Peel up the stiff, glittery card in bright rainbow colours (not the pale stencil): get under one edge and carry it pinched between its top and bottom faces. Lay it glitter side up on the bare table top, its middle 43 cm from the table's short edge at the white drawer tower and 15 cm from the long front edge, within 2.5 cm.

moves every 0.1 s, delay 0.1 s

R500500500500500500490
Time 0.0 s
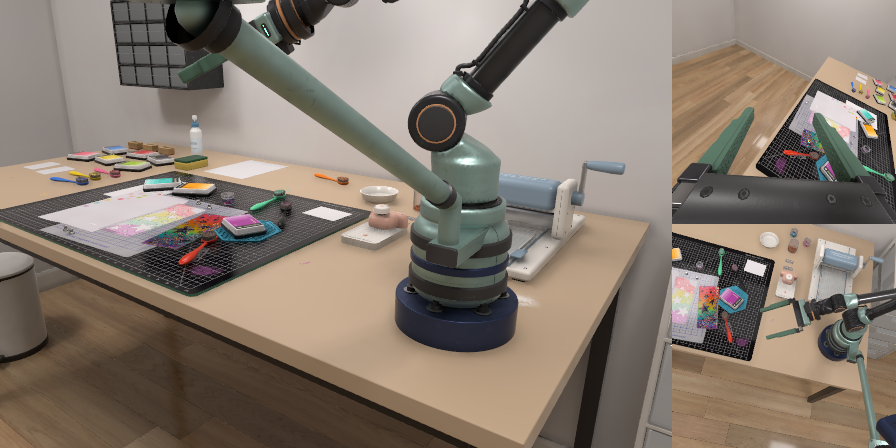C518 R449510455413544522517485597080

R498504506502500498500
R495511514504501495486
R492521525507502491500
R489529536509502488490
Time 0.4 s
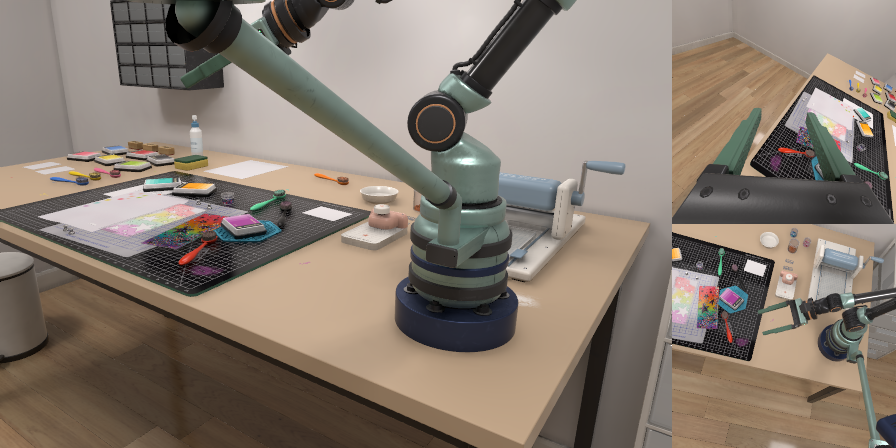C518 R447513459416547525517480596061

R486536544511501485500
R484541550511499482490
R484544552511498481500
R485546553510497481491
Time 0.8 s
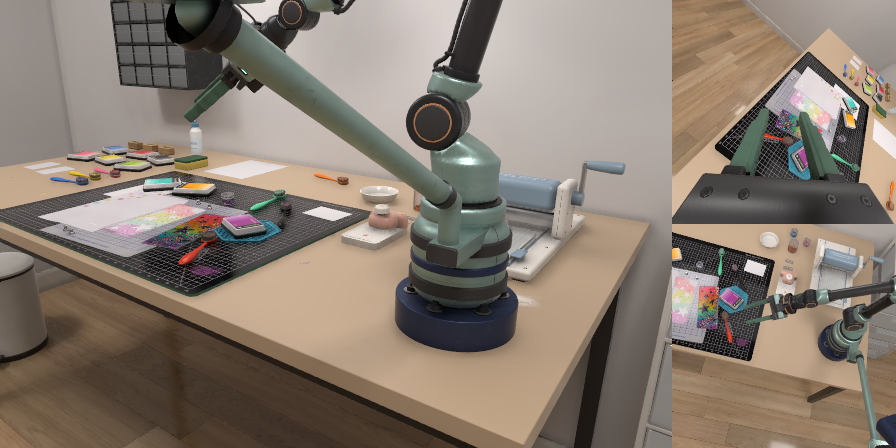C518 R441529477428562533510463592041

R486545552508495482500
R486546552507494482490
R485547552506492482500
R486546550505491482490
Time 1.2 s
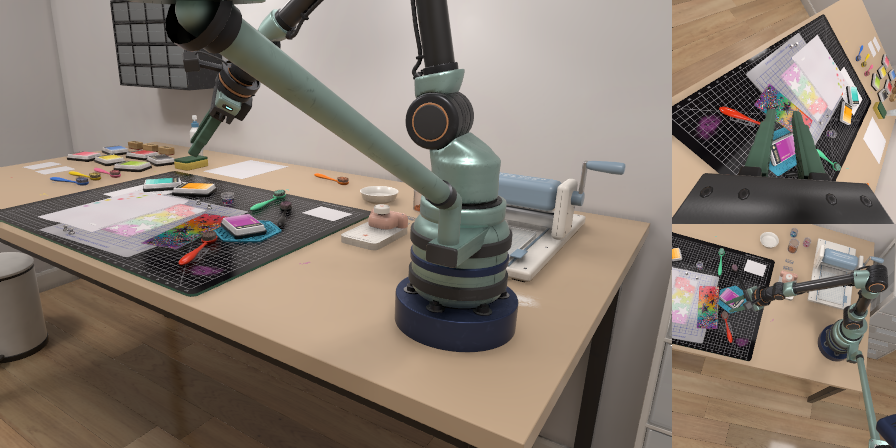C518 R435548498444575535491453588022

R486547550503490482500
R486546548502490484500
R486547547502489485500
R487545545501488486500
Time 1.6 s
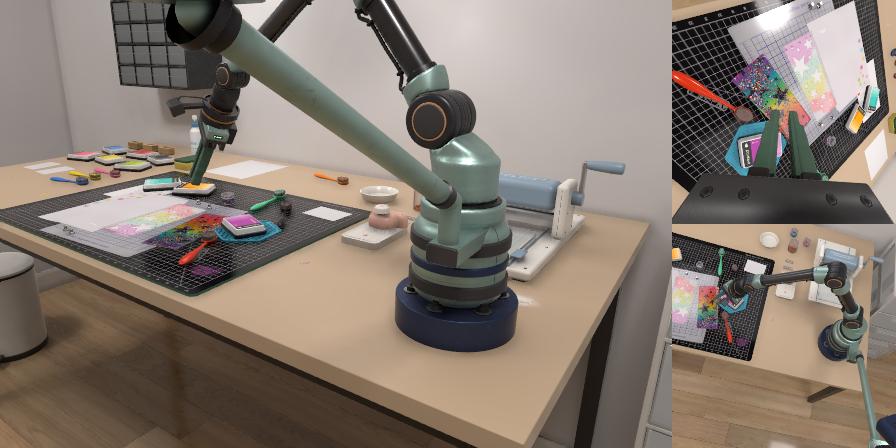C518 R428568518460586530467455583012

R488542541500489487500
R489537534499490489500
R492529527499492492500
R494520519500494495500
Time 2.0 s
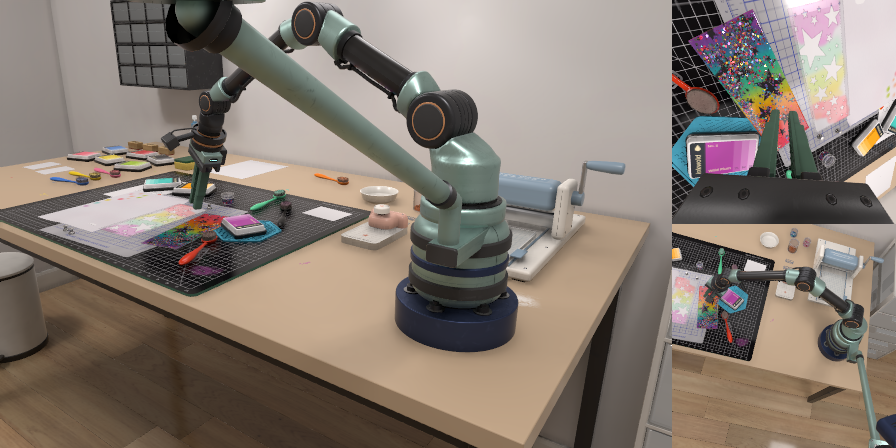C518 R424586534472593524447464577012

R496512512500496498500
hold
R500500501500500500500
hold
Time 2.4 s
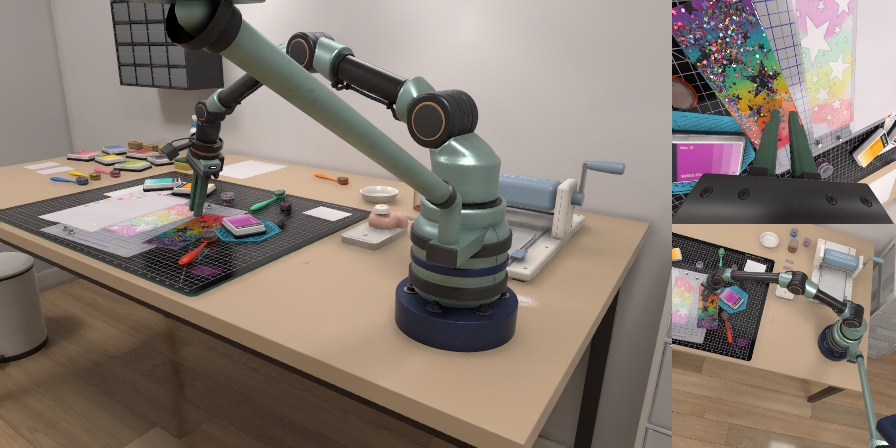C518 R422590538474594523442466574012

R500500500
hold
R500501500
R500503500
R500505500
R499505500
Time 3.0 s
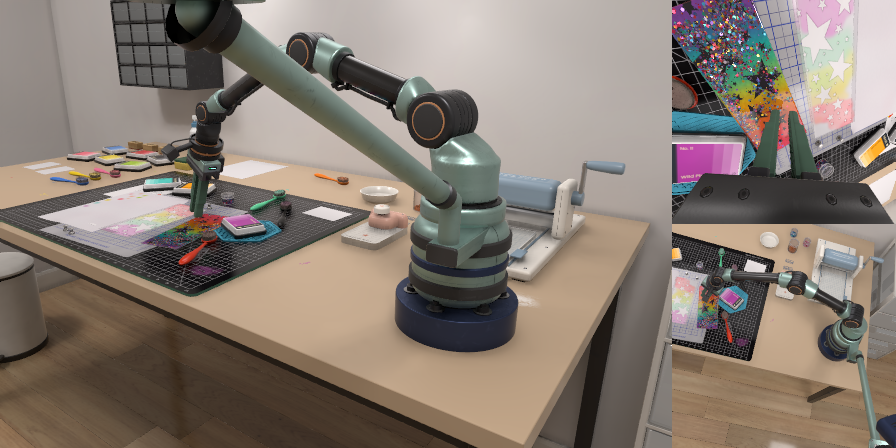C518 R423591538475594522442467574012

R499505500
R500505500
R500505500
R500506500
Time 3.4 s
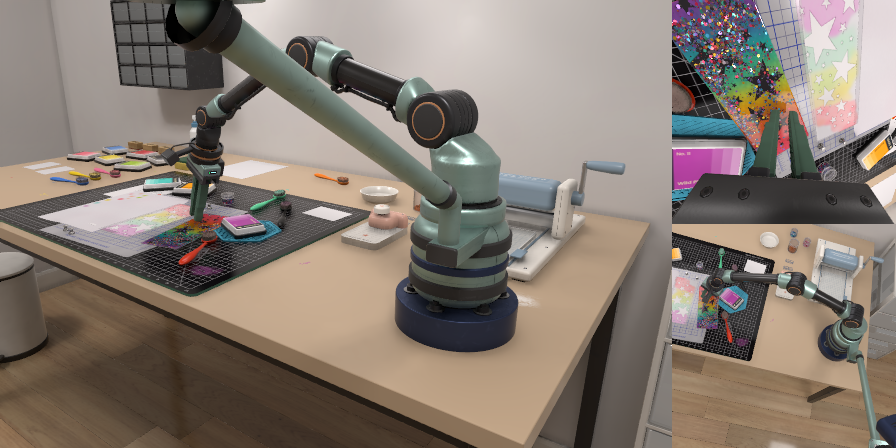C518 R422593538475594522442467574012

R500505501
R500505501
R500500500
hold
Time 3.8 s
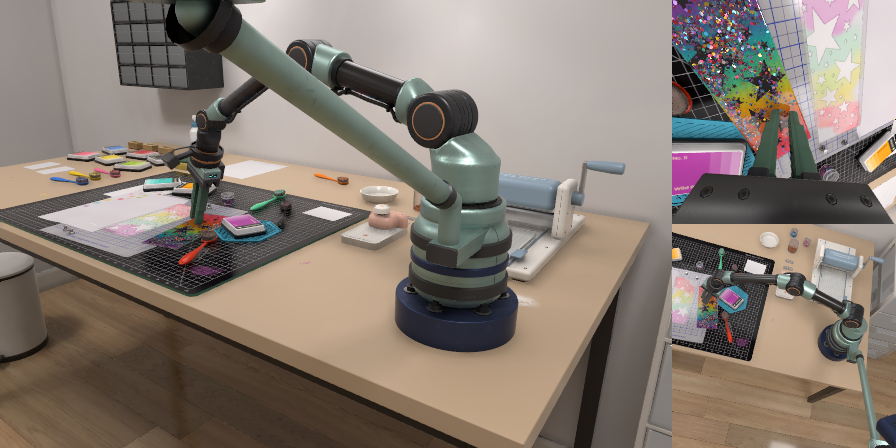C518 R422595538474594523442466574011

hold
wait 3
R494501491500500501500
R487501480500500502500
R479501468499499503500
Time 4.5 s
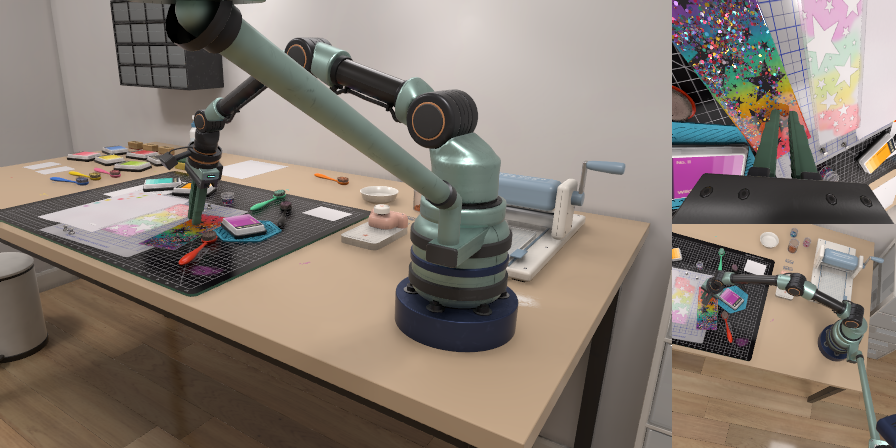C518 R421594535474594522442466574011

R473501459499499503500
R470501453498500504500
R469501450498500504500
R468500450498499504500
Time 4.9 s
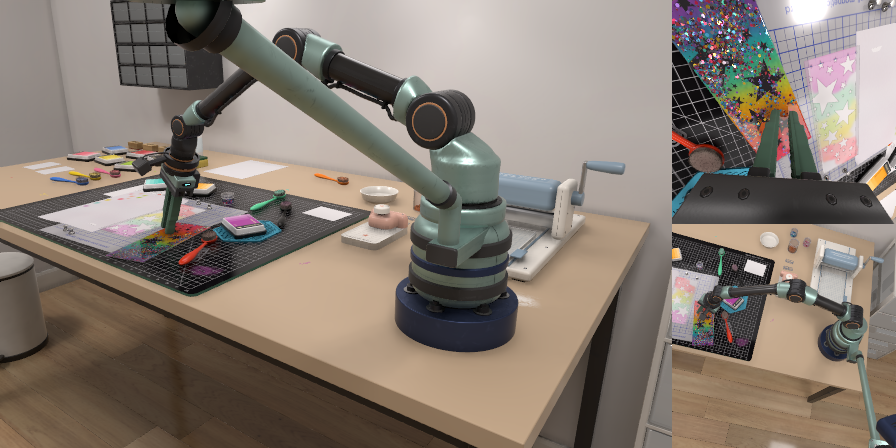C518 R410594519469593521444464575011

R469500452498499504500
R474501460498500503500
R481500470498500502500
R489494483
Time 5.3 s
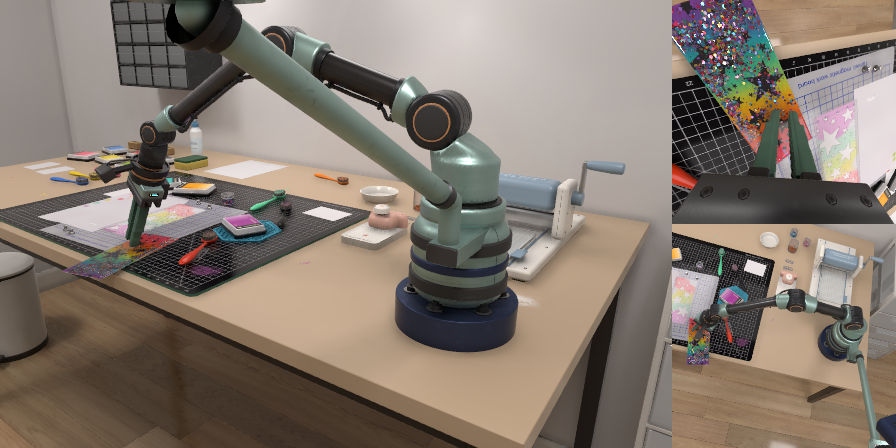C518 R398594501464592518445464575011

R496487491500499502500
R501477488504495505500
R504471479508490509540
R505473474510488511540
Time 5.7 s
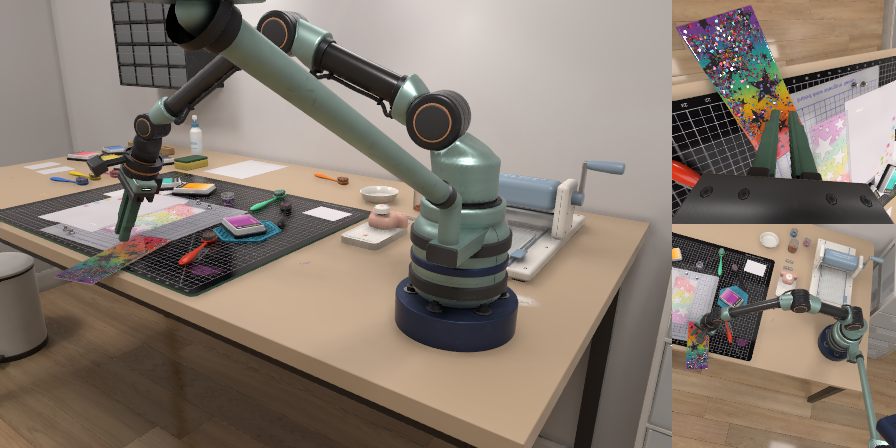C518 R397587495458589518443459571012

R506480473510488512540
R505489481507491508540
R502496491503496503528
hold
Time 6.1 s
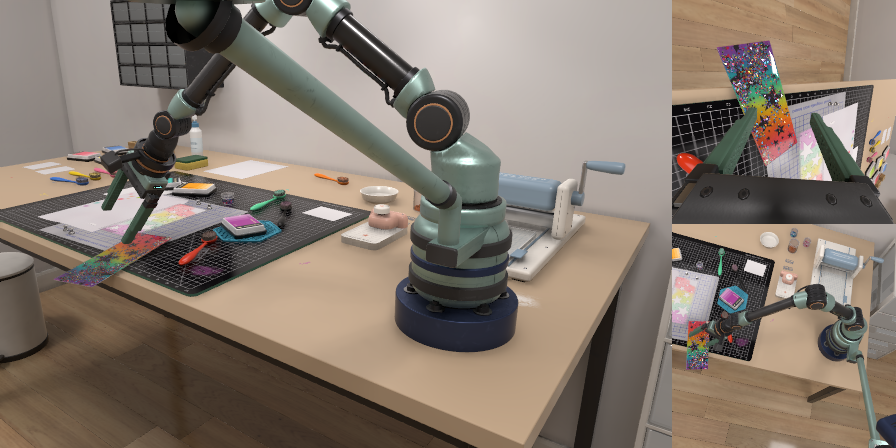C518 R399580487443579522441442556080

hold
hold
R500500500
hold
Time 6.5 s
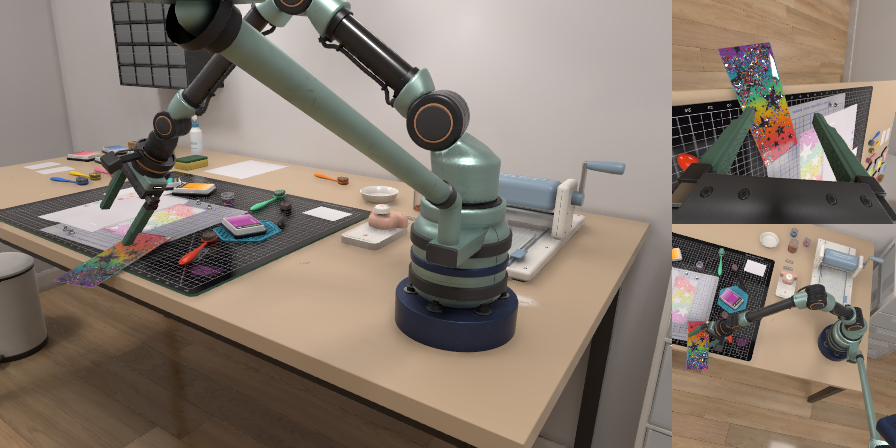C518 R399580486443580522441443557080

hold
hold
hold
R505500492503496502500
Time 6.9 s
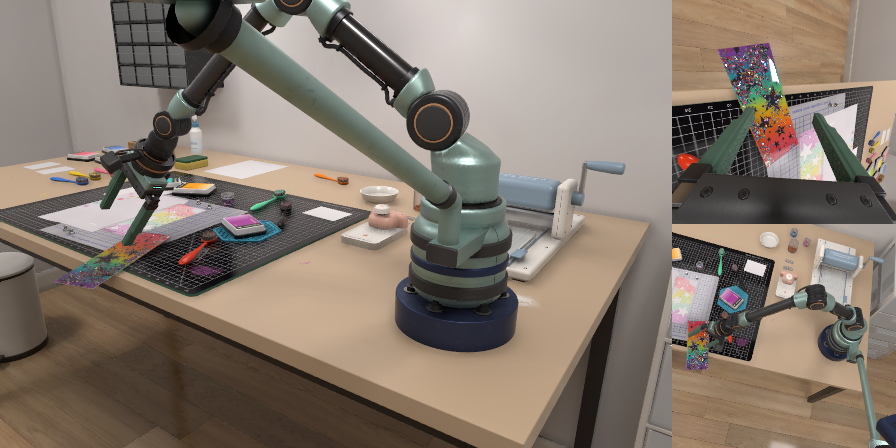C518 R399580486444580522441443557080

R510500483506493503500
R514500475508489505500
R516500469510487507500
R514502468512486509500
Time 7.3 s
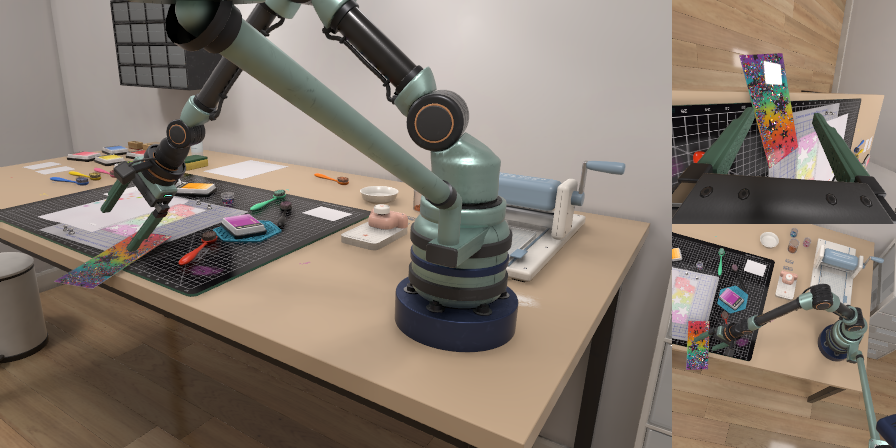C518 R404580479436574522438434543080

R509504469513486510500
R503507471513487512500
R496511473512489514500
R486518482509493515500
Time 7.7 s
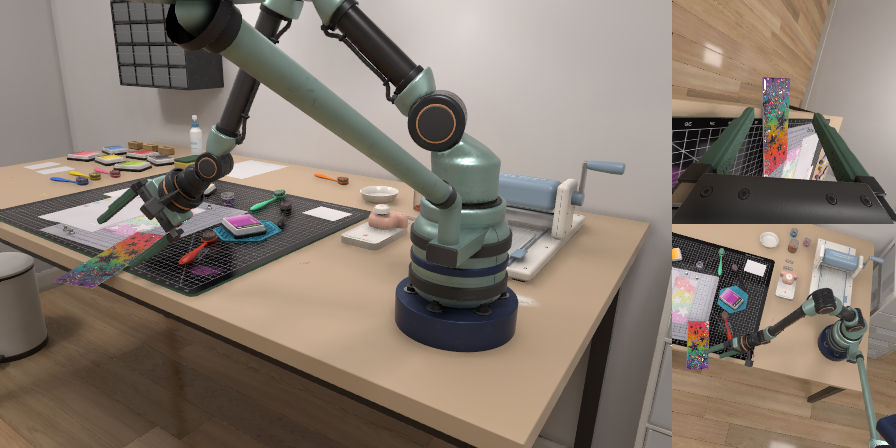C518 R407582466421558520444419518080

R478525490506496515500
R472525498503498510500
R470522503
R473514506500500501500
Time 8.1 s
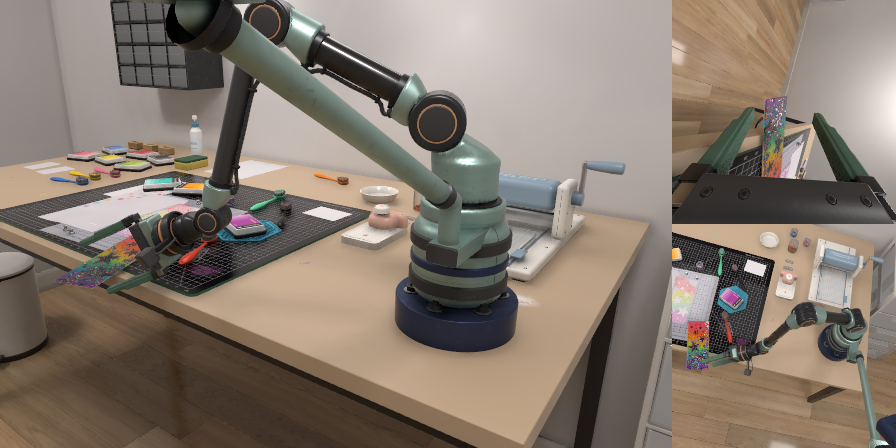C518 R397592463412542520458409508080

R480507505
R487497503
R492491501500500500460
R496492501500500500460
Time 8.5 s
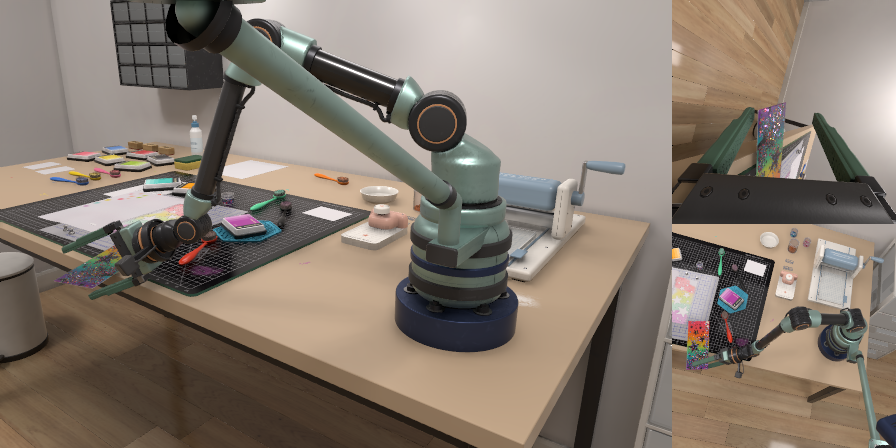C518 R390593465411542520459409508080

R499497500500500500460
R500499500500500500460
R500500500500500500460
hold
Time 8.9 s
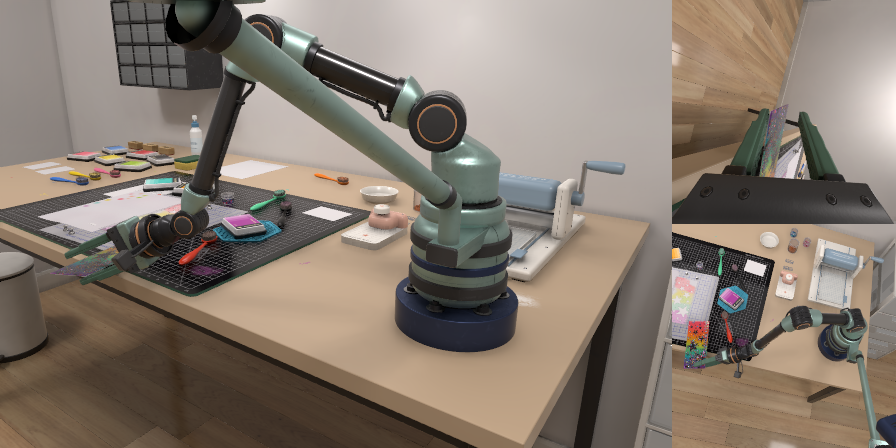C518 R389592465411542520459409508037

hold
hold
R500498500
R501491500
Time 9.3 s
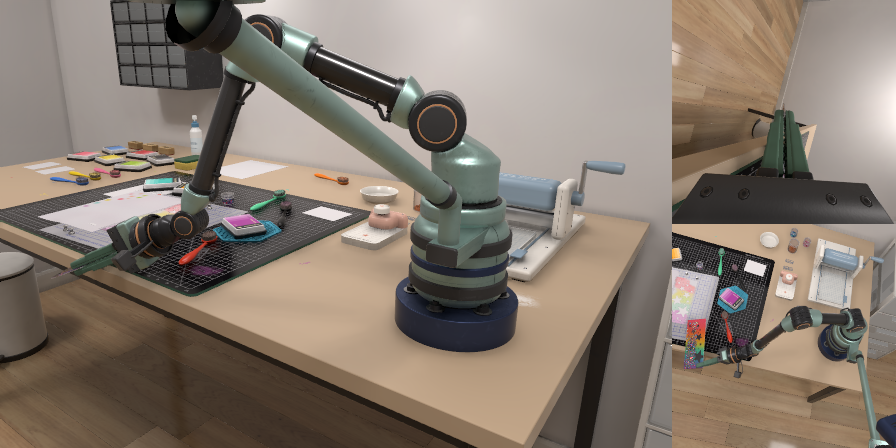C518 R389592465411542520459409508001

R503482500
R508474502500501498500
R512470505499501496500
R515472507499502495500
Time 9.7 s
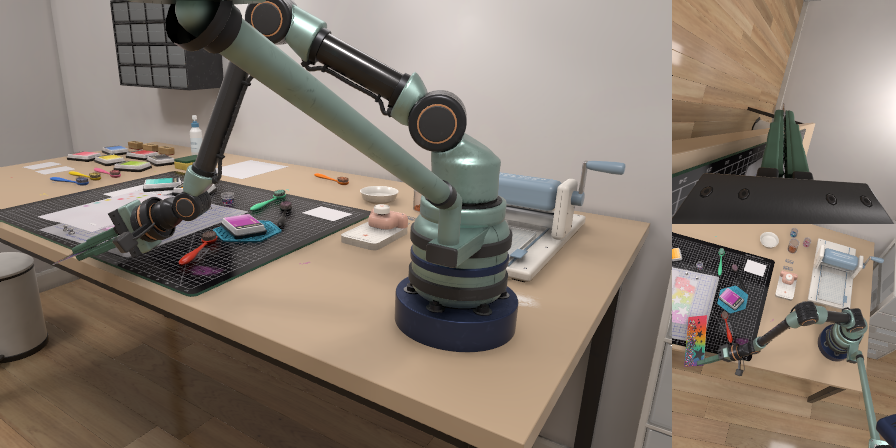C518 R391584466412544520457410509001

R516478507499502496500
R510488505
R503496503
hold
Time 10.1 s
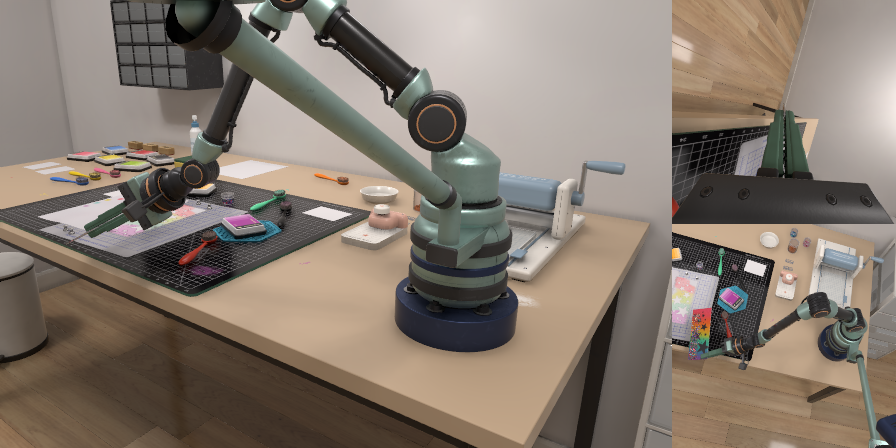C518 R396576468415548521453412511001

hold
hold
hold
R506498501504497495500
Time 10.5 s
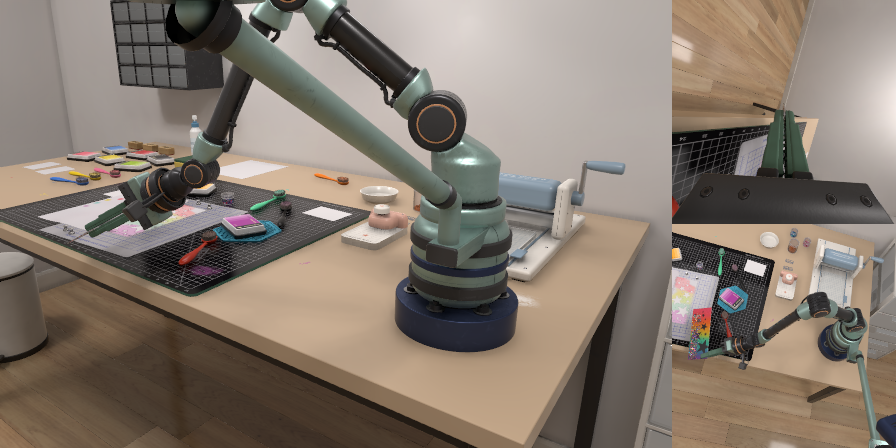C518 R396576468415548521453412511001

R513495501509494490500
R520491502514491486500
R525491503517487482500
R531489504520483478500
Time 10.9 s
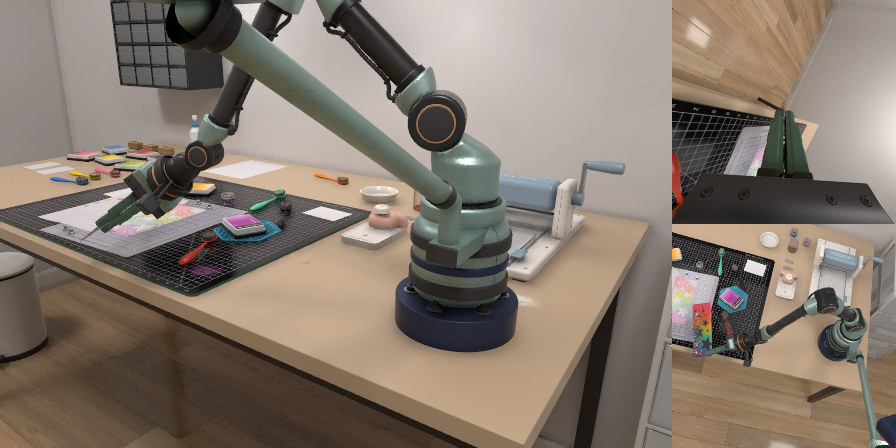C518 R403574468421558521440420493001

R536489505522479474500
R539490505521475473500
R539491505519473473500
R539491505517471474500
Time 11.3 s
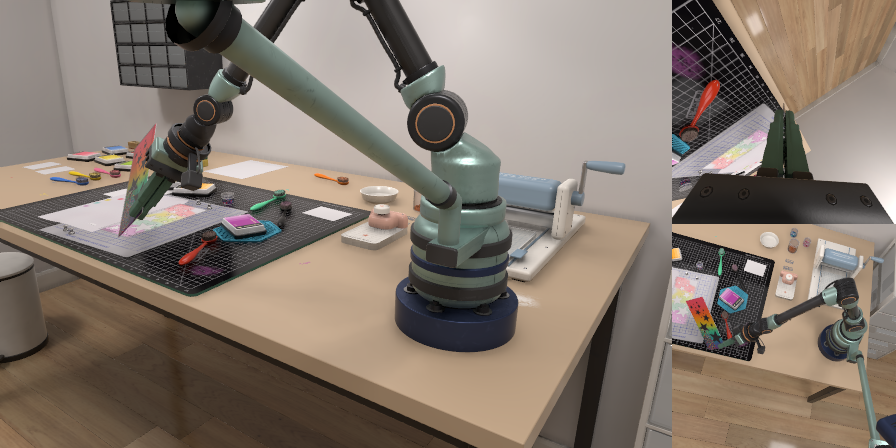C518 R418569470440578519426454451001

R539492505515469475500
R539493504512468475500
R539494504510467476500
R540494505507466476500
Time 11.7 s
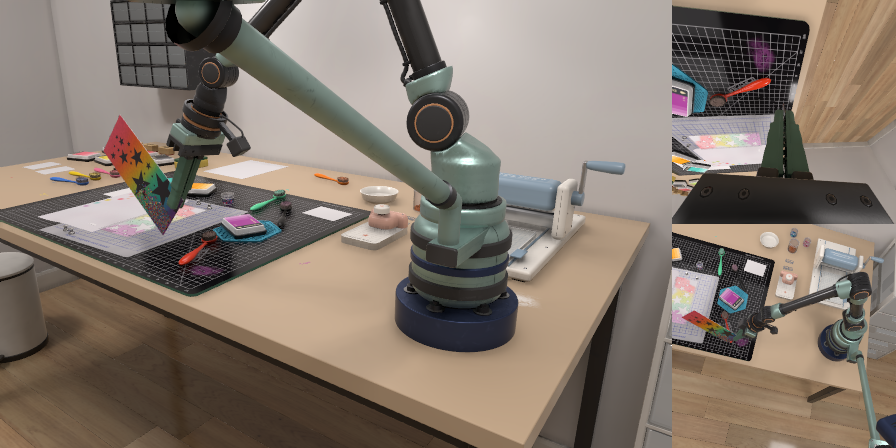C518 R434566471464592513448492415001

R542496505503465476500
R544498505499465476500
R545500504495465477500
R546503504491465478500
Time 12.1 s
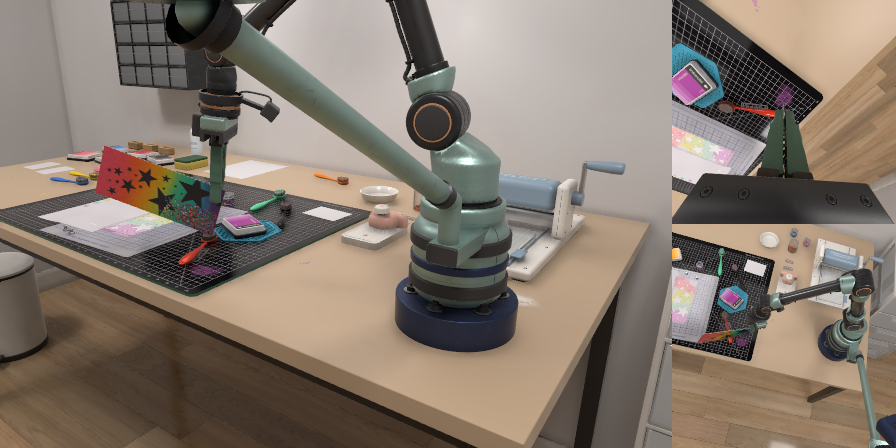C518 R452564472492600504496503400001

R547506503487466479500
R548509502482468480500
R549511501477470481500
R550514500473476481500
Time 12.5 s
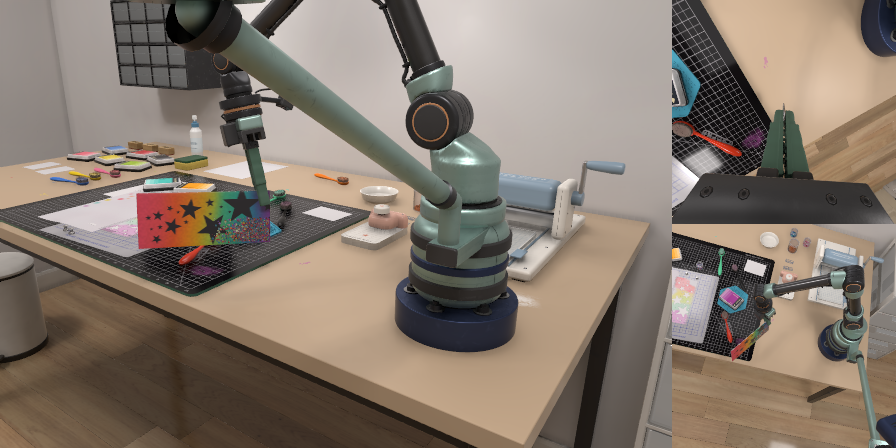C518 R473566474524596485540476412001

R552517499469483480500
R550522498468493478500
R545525498469501478500
R536529498474504480500
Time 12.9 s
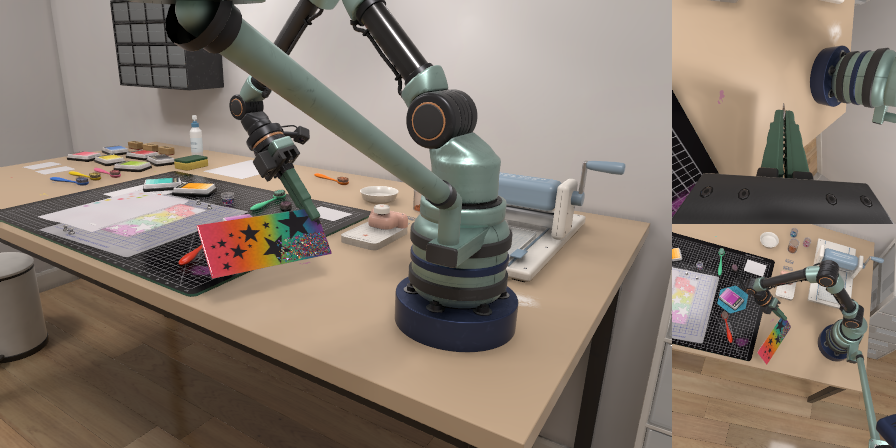C518 R494574474555569453541429442001

R526531498480505485500
R516530498487503490500
R508527499494502495500
R502519500
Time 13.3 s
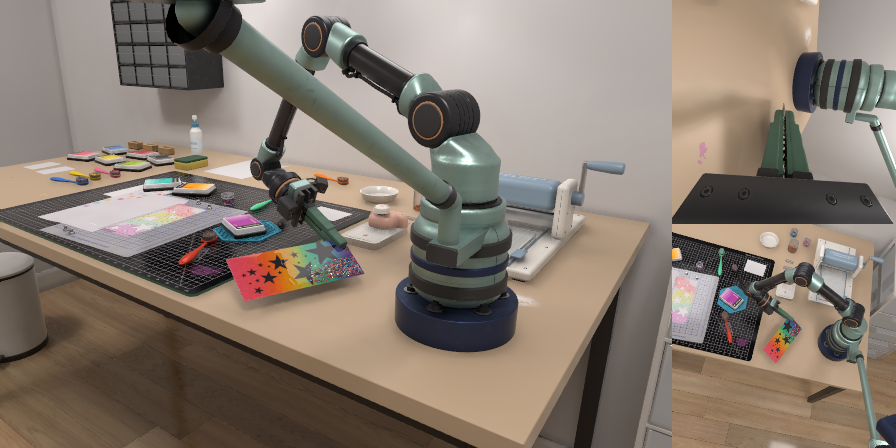C518 R504587473562542434522410463001

R500512500500500500531
R499506500
hold
R500501500501500501500
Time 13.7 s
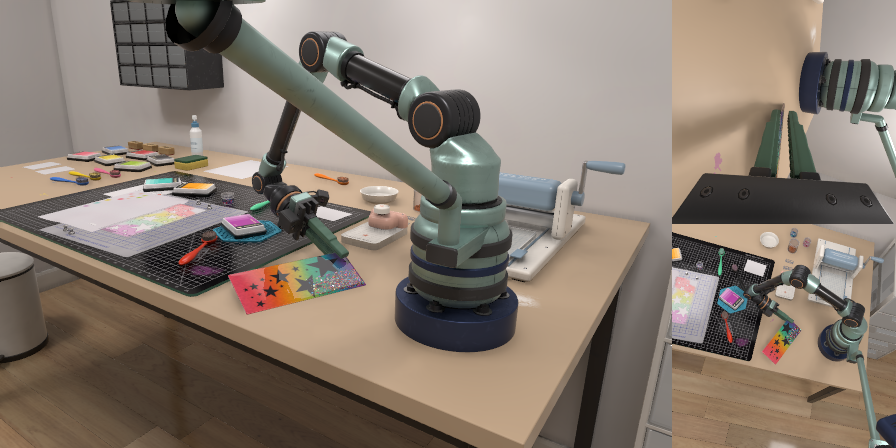C518 R504591473562541434521409463025

R500500500
R497500502504500504500
R494501506509500508500
R491502509512500512500
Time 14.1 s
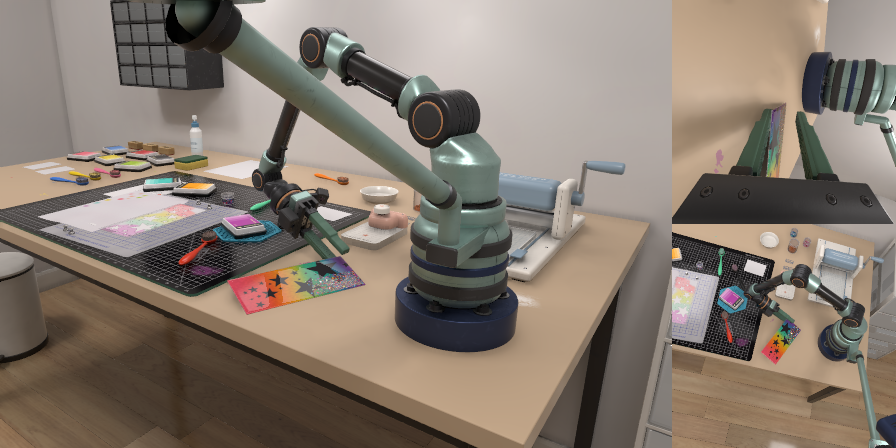C518 R503591474561547436525412459032

R490502511513500513500
R488502513513500513500
R487502514513500512500
R488494513513500512500
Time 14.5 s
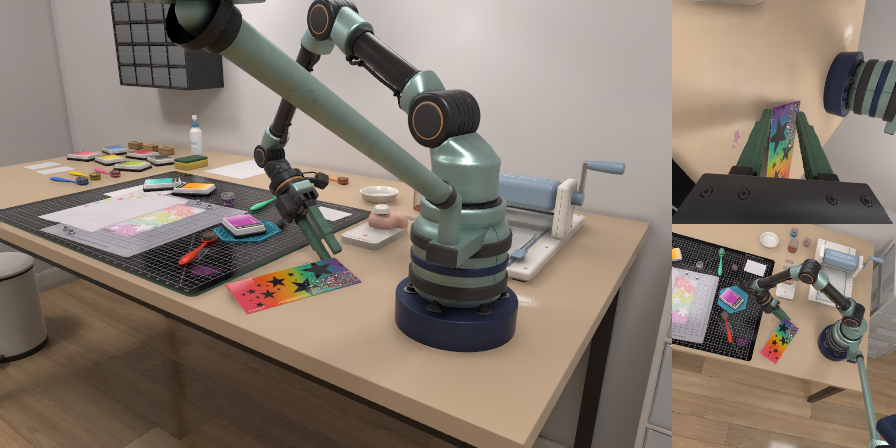C518 R499592479550568447540427444032

R489484511513500512540
R489472511513500513540
R489463511514500513540
R491461510513500512539
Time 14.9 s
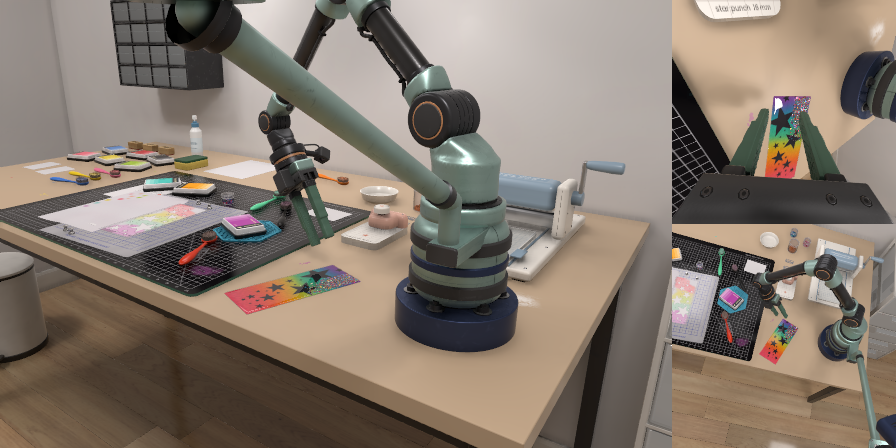C518 R494584484536585462551448432056

R493465508510500510500
R496477505506500506500
R498490502
hold
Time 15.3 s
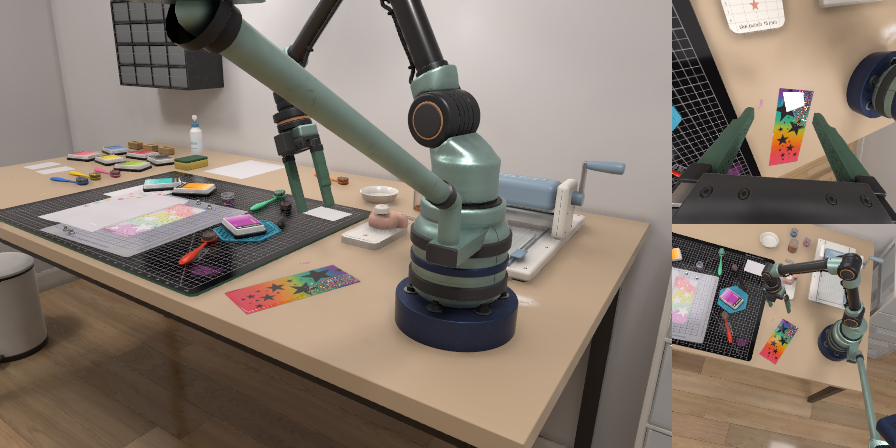C518 R491572486524593474557464426080

hold
R500501500500500500500
hold
hold
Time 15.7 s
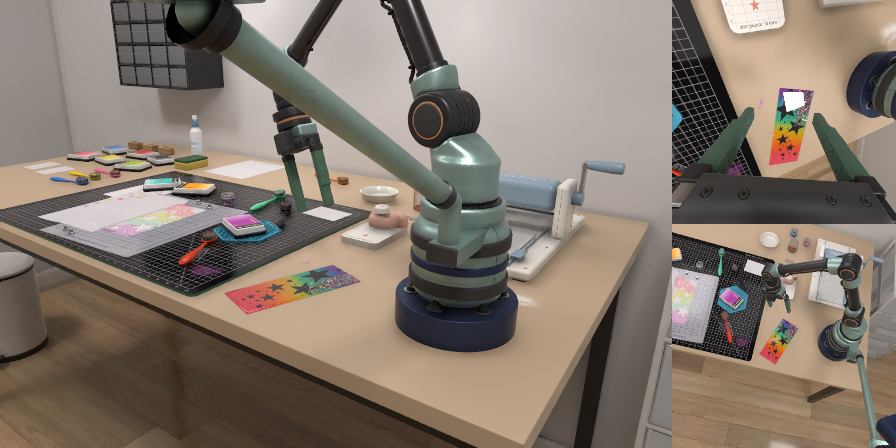C518 R491572486525593474557464426080

hold
hold
hold
hold
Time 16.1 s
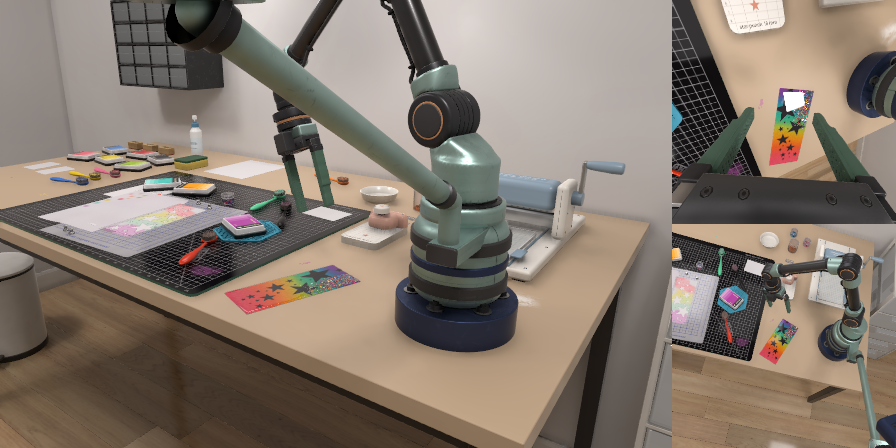C518 R491572486525593474557464426080

hold
hold
hold
hold
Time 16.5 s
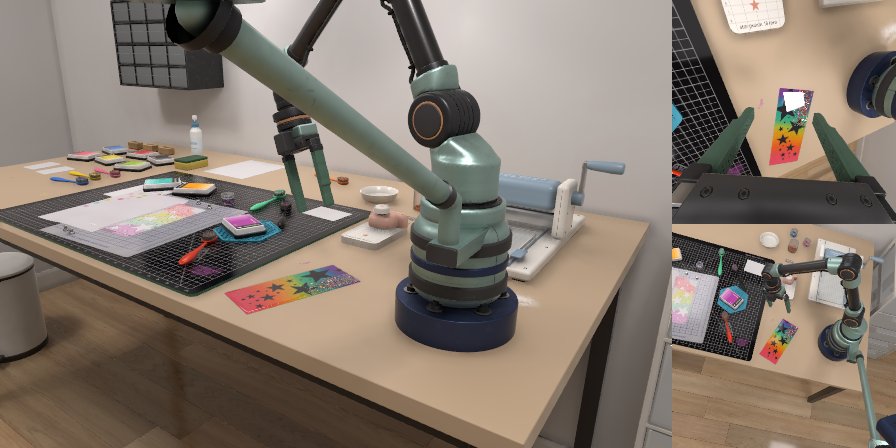C518 R491572486525593474557464426080

done
